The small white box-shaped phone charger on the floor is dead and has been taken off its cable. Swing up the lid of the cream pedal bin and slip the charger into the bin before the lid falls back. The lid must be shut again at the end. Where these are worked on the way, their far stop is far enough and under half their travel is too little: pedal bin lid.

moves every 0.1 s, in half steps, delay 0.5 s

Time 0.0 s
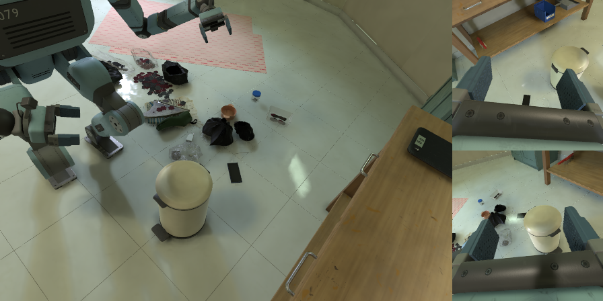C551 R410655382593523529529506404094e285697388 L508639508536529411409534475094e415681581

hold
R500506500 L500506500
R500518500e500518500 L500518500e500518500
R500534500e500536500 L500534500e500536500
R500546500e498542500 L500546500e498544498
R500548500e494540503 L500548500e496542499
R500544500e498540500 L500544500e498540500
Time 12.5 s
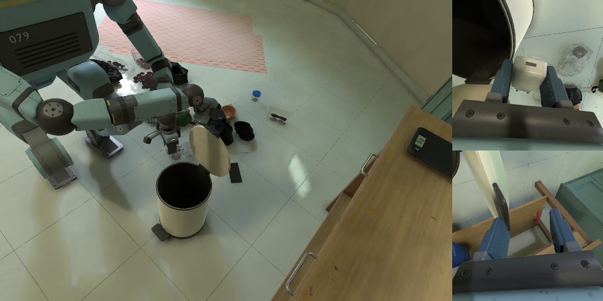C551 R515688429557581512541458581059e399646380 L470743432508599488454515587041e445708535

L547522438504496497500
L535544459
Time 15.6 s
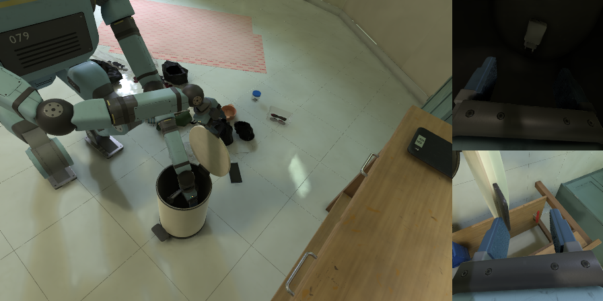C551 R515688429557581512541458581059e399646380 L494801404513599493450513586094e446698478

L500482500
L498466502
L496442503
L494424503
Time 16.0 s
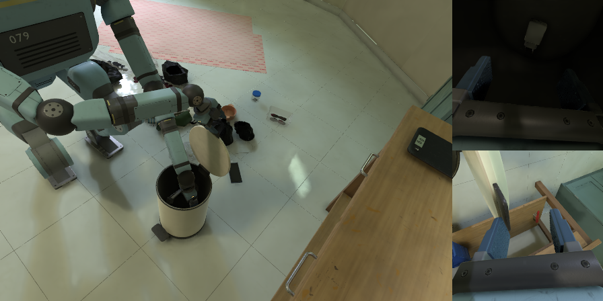C551 R515688429557581512541458581059e399646380 L494801404513599493450513586094e446698478

L494414503
L494414503e520504549
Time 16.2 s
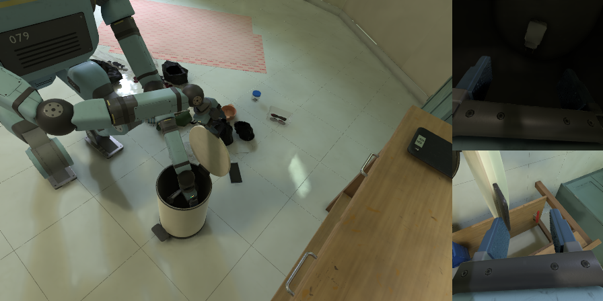C551 R515688429557581513541458581059e399646380 L494799404513599493450513586094e447699480

L494414503e522498541
L496414503e519496533
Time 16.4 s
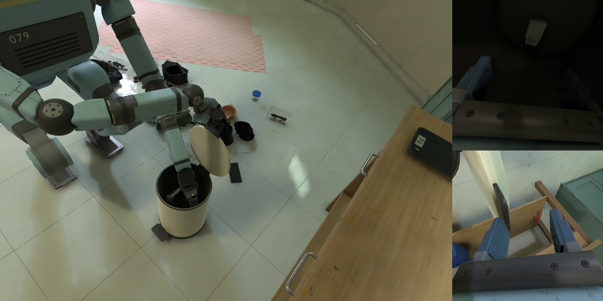C551 R515688429557581512541458581059e399646380 L493795404513599493450513586094e447700483

L496412503e518496527
L494414503e517494523
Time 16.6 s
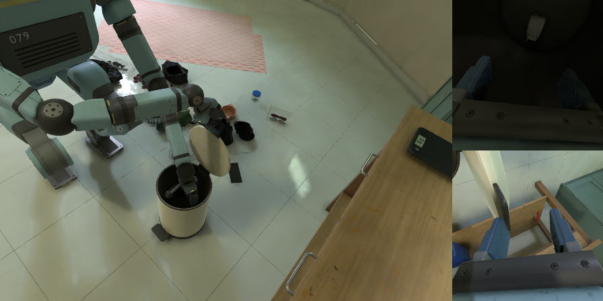C551 R515688429557581512541458581059e399646380 L493783404513599493450513586094e449702494

L495414505e518492521
R500502500 L488416512
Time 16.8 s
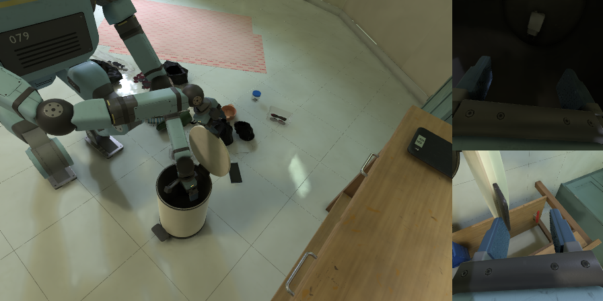C551 R515688429557581512541458581059e399646380 L492773405513599493450513586094e452702499

R500506498 L472434536498502502500
R497510496 L454456558497504505500
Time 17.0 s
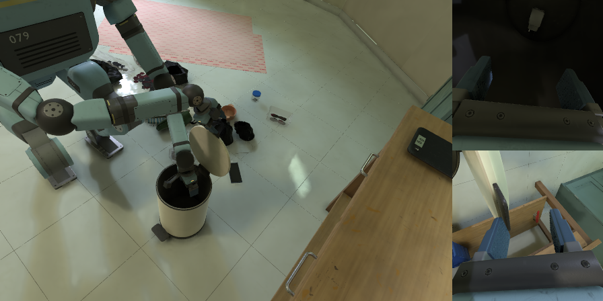C551 R515688429557581512541458581059e399646380 L491764405513599493450513586094e454702502

R495520495 L443478572497504505500
R493528493 L438494581497504505500e482512595
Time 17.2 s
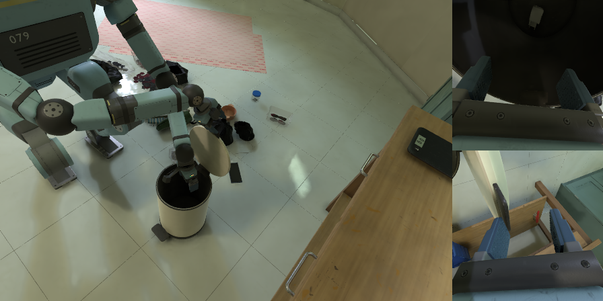C551 R515688429557581512541458581059e399646380 L491754405513599493450513586094e456701504

R493528493 L437502584497504505500e480508598
R495524493 L435502584497504505500e476504598
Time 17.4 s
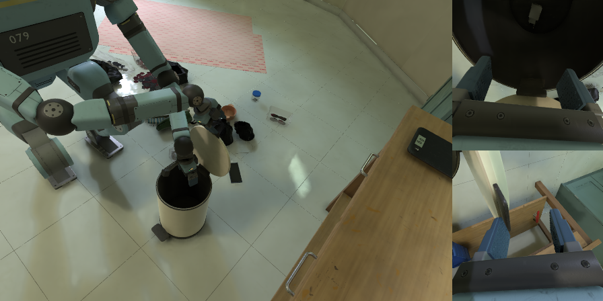C551 R515689429557581513541458581059e399646380 L488746409513599492451513586094e456701509

R497516494 L435504586497504505500e472498599
R495510495 L444510588496502503500e470492599
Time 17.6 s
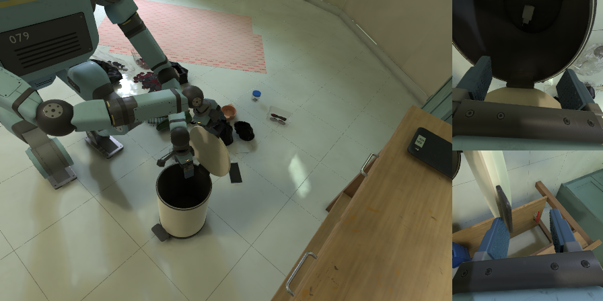C551 R515690429557581512541458581059e398647379 L482743417511599490452514587094e454703519

R490504492504500497500 L465526590496494501500e470488598
R482500483507502493500 L485542589498486500500e471486591
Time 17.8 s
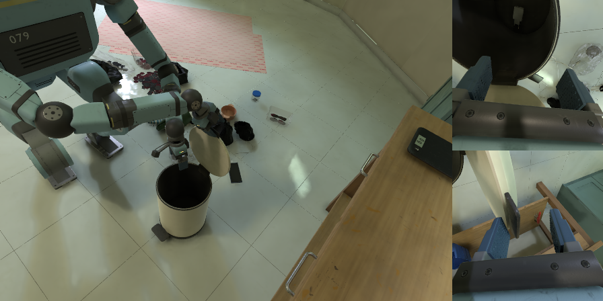C551 R514694428557581512541458581059e398649379 L475743426509599489453515587094e452704529

R467496468510506488500 L500550584498482498500e473484579
R452496454515506483500 L506548574500482498500
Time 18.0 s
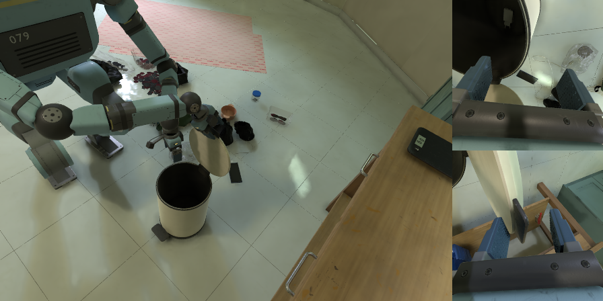C551 R514696427557581513541458581059e397650379 L468743435508599487454515588094e449704540

R447502445517506480500 L506534554502488498500
R444510444519508482500 L504522532500492498500
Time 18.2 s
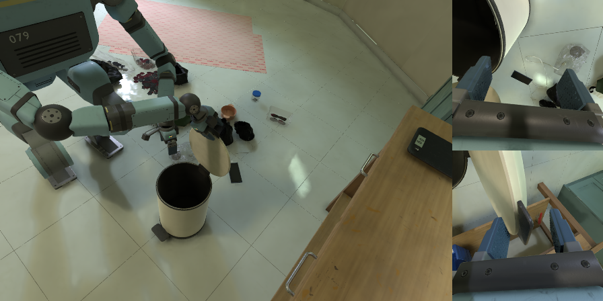C551 R513696426558580513541457580059e396651377 L463745445508599485453517586094e446703551

R444516444519508482500 L501510514500496500500
R442522442519508482500e412558446 L501502504
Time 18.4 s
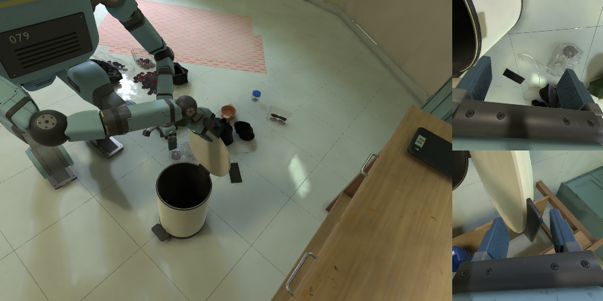C551 R509696423562577515541453578059e392653370 L463751455509598485447518583094e443701560

R439530439522508479500e402568456
R437538437524508479500
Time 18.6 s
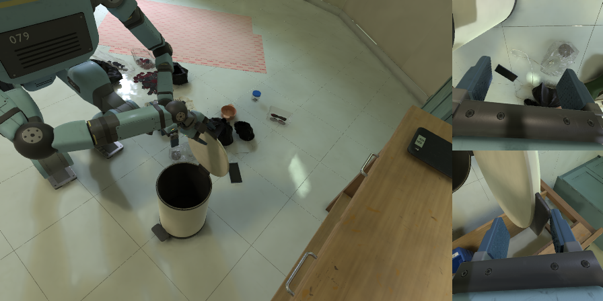C551 R503696417568571518539445574059e384658360 L464755461511598486443518580094e441699566

R435546437525508481500
R435552439525508481500
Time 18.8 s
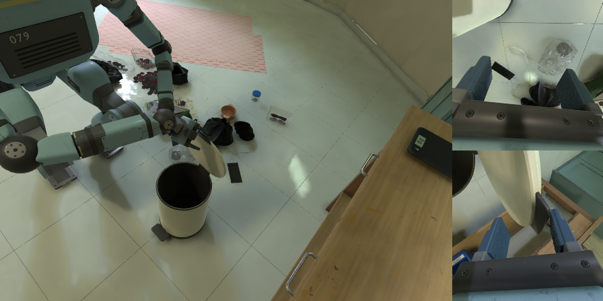C551 R497697411573565521537437568059e376663353 L464756463511598486441518579094e440699567

R438560441524510479500
R444566444525508481500
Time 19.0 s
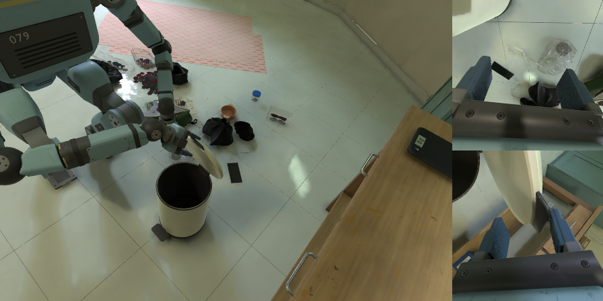C551 R490700404579557524534429561059e365670348 L464756463511598486441518579094e440699567

R450574451527506482500
R455580456527508482500
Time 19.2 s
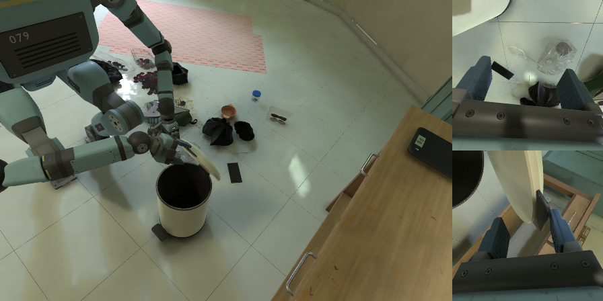C551 R483705398583549526530421553059e353677344 L464756463511598486441518579094e440699567

R462584463525506483500
R472584469524506485500
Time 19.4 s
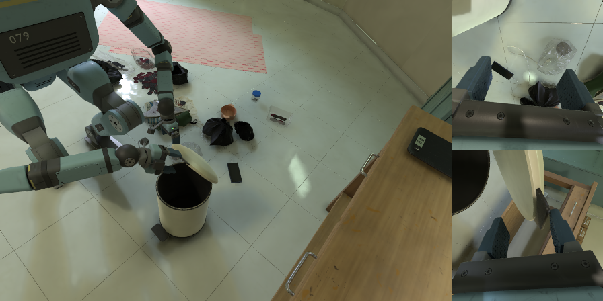C551 R476711391588539527525414544059e342683343 L464756463511598486441518579094e440699567

R479580476522506486500e507504507
R485572485520502488500e519504513
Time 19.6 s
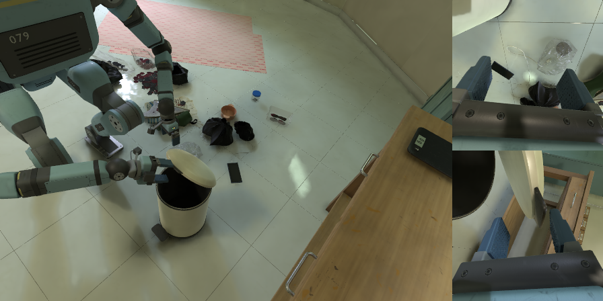C551 R470719385591531529520408534059e334686343 L464756463511598486441518579094e440699567

R491554487515502491500e520508517
R495542495513502493500
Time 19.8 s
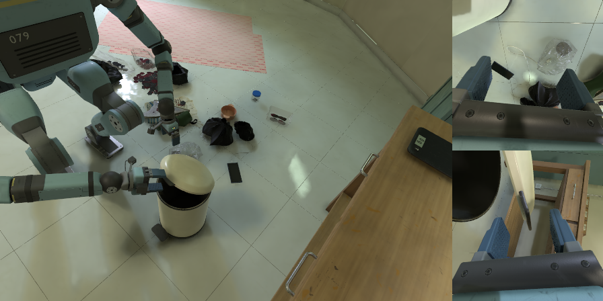C551 R466728381593522529514404525059e330689343 L464756463511598486441518579094e440699567

R497532494511502494500
R498522498507500495500
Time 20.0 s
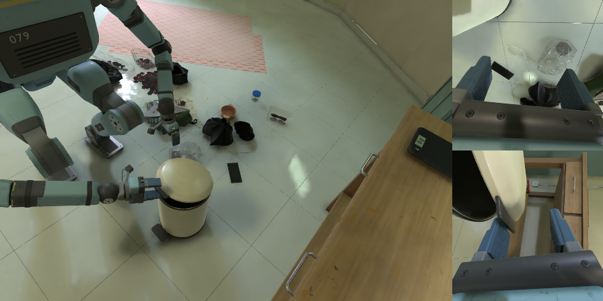C551 R463738379595514529510402516059e331689344 L464756463511598486441518579094e440699567

R498514498
R500510498
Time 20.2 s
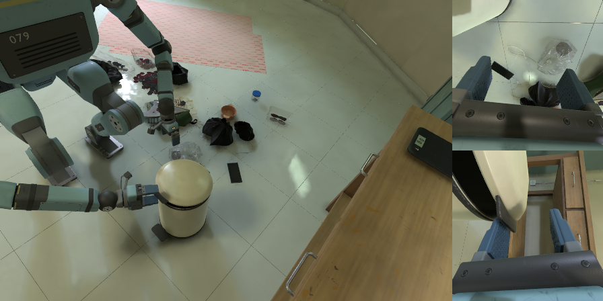C551 R462744377595509529506401510059e333690346 L464756463511598486441518579094e440699567

R502510502
R502510502
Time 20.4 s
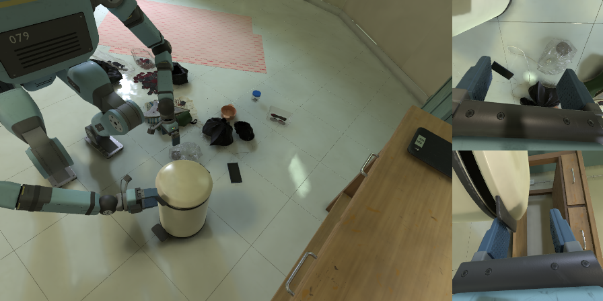C551 R461748376596505529504400505059e335691348 L464756463511598486441518579094e440699567

R500508500
R494510499
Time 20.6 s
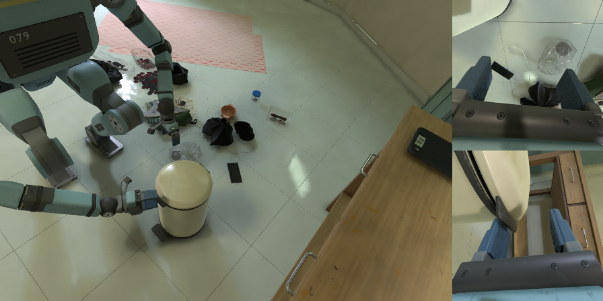C551 R461750376596503529502400504059e336691349 L464756463511598486441518579094e440699567

R478516494
R458518486
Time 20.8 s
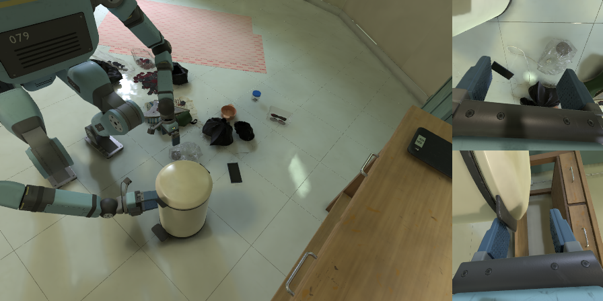C551 R461751376596503529502400504059e336692349 L464756463511598486441518579094e440699567

R435506478
R419492471502502500500
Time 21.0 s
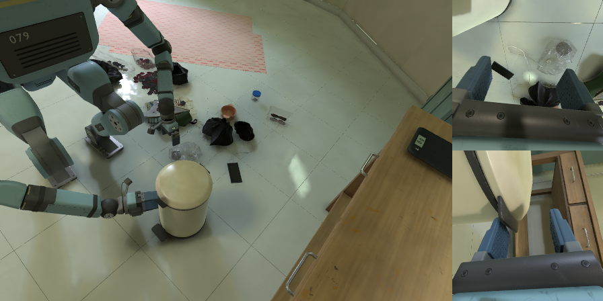C551 R461752376596503529502400504059e337692350 L464756463511598486441518579094e440699567

R416482465502502502500
R424478468502500502500
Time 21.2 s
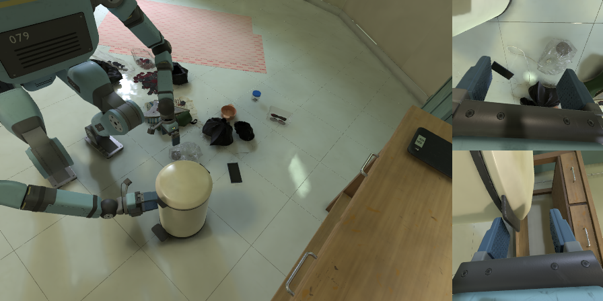C551 R459753376596503529502400504059e335692350 L464756463511598486441518579094e440699567

R446480474
R466486484
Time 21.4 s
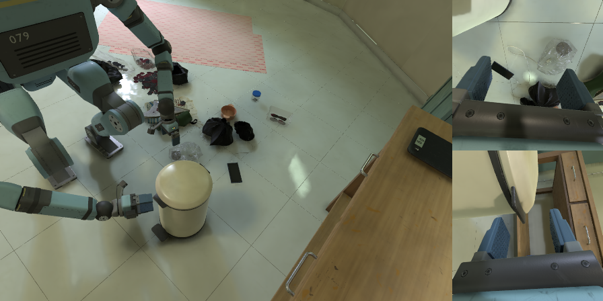C551 R452754374596504529503400504059e329692347 L464756463511598486441518579094e440699567

R486494492
hold
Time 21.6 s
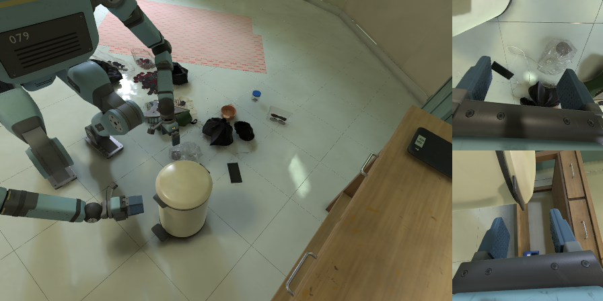C551 R443752370596504528503400503059e320691342 L464756463511598486441518579094e440699567

hold
R500500500
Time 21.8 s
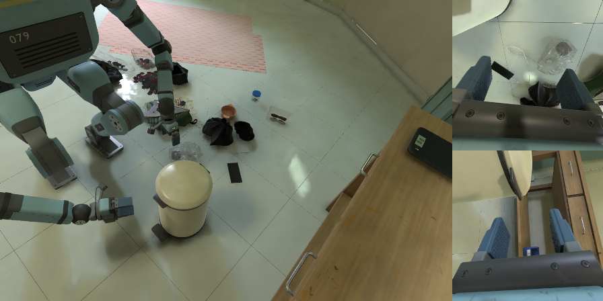C551 R436750367596504528504400503059e313688339 L464756463511598486441518579094e440699567

hold
hold
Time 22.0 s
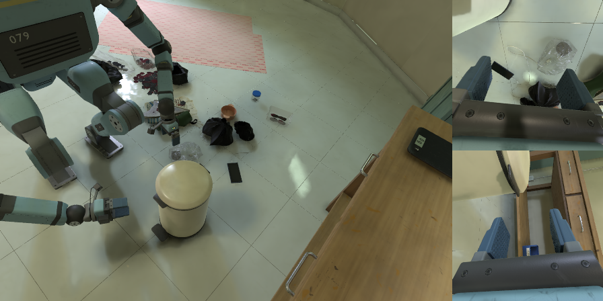C551 R434749366596504528503400502059e311687338 L464756463511598486441518579094e440699567

hold
hold
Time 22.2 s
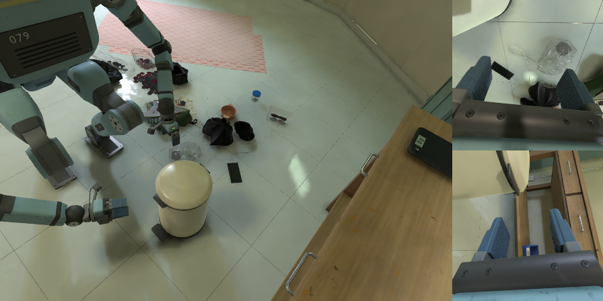C551 R435749366596504528503400502059e311687338 L464756463511598486441518579094e440699567

hold
hold
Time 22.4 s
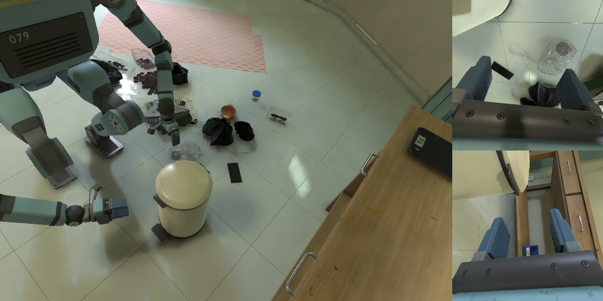C551 R434749366596504528503400502059e311687338 L464756463511598486441518579094e440699567

hold
hold
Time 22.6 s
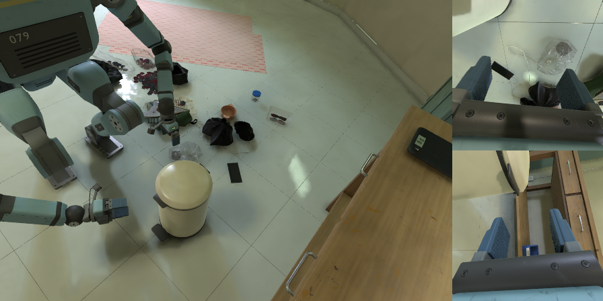C551 R434749366596504528503400502059e311687338 L464756463511598486441518579094e440699567

hold
hold
